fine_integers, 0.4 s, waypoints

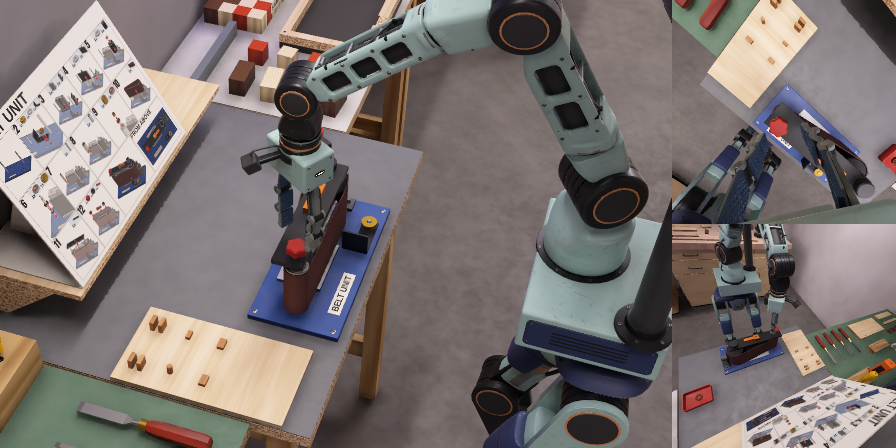R 480 95 190, 0 0 -100, 84 -54 0, 57. Base. Camera 96 1234 1400, 19 -68 -71, -95 -30 3
47989,9506,19017,27516,15077,33,5717,0,0,0

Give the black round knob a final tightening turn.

49143,-3420,20382,23319,21052,-16,5411,-12,-7,0
